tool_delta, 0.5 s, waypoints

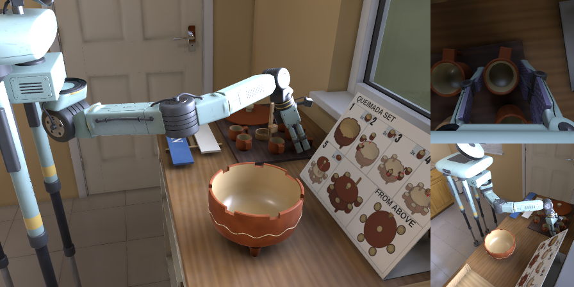R 292 586 1128, 42 91 3, 7 0 -100, 59. Base. Camera 629, 0 47 88, 100 -1 0

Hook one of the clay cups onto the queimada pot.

R500500500500500500488 B500500500
